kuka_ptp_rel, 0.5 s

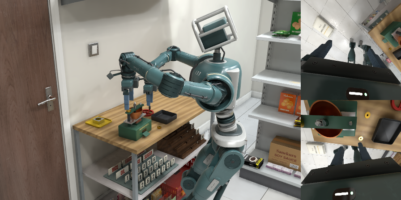R joints 99 48 -101 118 -87 84 79, 393 -177 197, 0 -1 -100, -16 -99 1, 44. L joints 121 50 -103 100 112 -97 50, 442 237 354, 0 0 -100, 0 -100 0, 110. Torso joints 413. Base. Camera 181 1635 904, 11 -93 -35, -99 -11 0

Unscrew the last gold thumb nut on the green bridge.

R: PTP_REL {A1 3.16, A2 -16.44, A3 2.99, A4 -21.45, A5 6.74, A6 3.75, A7 48.55}
